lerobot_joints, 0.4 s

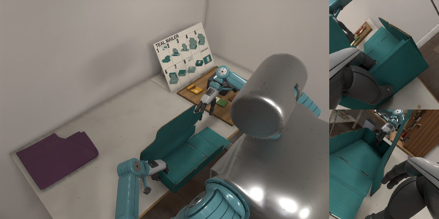R joints 34 42 -12 73 94 -96 -76, 447 -324 910, -9 23 -97, 13 97 22, 67, tips 15 6 125, 21 88 125, 4 88 125. L joints 34 31 -47 100 77 -67 -53, 388 63 852, -1 -14 -99, 5 99 -15, 3, tips 15 -44 122, 20 -62 124, 4 -63 122. Torso joints 344. Base. Camera -54 513 1818, 50 -54 -67, -73 -68 0
{"right_j1.pos": 33.9, "right_j2.pos": 42.3, "right_j3.pos": -12.2, "right_j4.pos": 73.4, "right_j5.pos": 93.7, "right_j6.pos": -96.4, "right_j7.pos": -76.4, "right_grip.pos": 70, "right_thumb_x.pos": 15.1, "right_thumb_y.pos": 5.7, "right_thumb_z.pos": 124.6, "right_index_x.pos": 20.9, "right_index_y.pos": 88.1, "right_index_z.pos": 125.4, "right_middle_x.pos": 3.6, "right_middle_y.pos": 88.1, "right_middle_z.pos": 125.2, "left_j1.pos": 34.1, "left_j2.pos": 31.1, "left_j3.pos": -46.9, "left_j4.pos": 100.0, "left_j5.pos": 76.5, "left_j6.pos": -67.3, "left_j7.pos": -52.8, "left_grip.pos": 4, "left_thumb_x.pos": 15.1, "left_thumb_y.pos": -43.8, "left_thumb_z.pos": 122.3, "left_index_x.pos": 20.3, "left_index_y.pos": -61.8, "left_index_z.pos": 123.8, "left_middle_x.pos": 4.0, "left_middle_y.pos": -62.6, "left_middle_z.pos": 122.3, "t1.pos": 343.8, "forward.pos": 0.0, "left.pos": 0.0, "turn_left.pos": 0.0}

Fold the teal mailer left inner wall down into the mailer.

{"right_j1.pos": 9.1, "right_j2.pos": 48.5, "right_j3.pos": -0.1, "right_j4.pos": 108.8, "right_j5.pos": 95.4, "right_j6.pos": -83.9, "right_j7.pos": -57.1, "right_grip.pos": 70, "right_thumb_x.pos": 15.1, "right_thumb_y.pos": 5.6, "right_thumb_z.pos": 124.6, "right_index_x.pos": 20.8, "right_index_y.pos": 88.1, "right_index_z.pos": 125.4, "right_middle_x.pos": 3.6, "right_middle_y.pos": 88.3, "right_middle_z.pos": 125.2, "left_j1.pos": 33.9, "left_j2.pos": 31.1, "left_j3.pos": -47.0, "left_j4.pos": 99.3, "left_j5.pos": 76.2, "left_j6.pos": -67.1, "left_j7.pos": -53.1, "left_grip.pos": 0, "left_thumb_x.pos": 18.8, "left_thumb_y.pos": -66.8, "left_thumb_z.pos": 111.0, "left_index_x.pos": 20.3, "left_index_y.pos": -45.3, "left_index_z.pos": 117.3, "left_middle_x.pos": 4.5, "left_middle_y.pos": -52.7, "left_middle_z.pos": 117.6, "t1.pos": 343.6, "forward.pos": 0.0, "left.pos": -0.1, "turn_left.pos": 0.0}
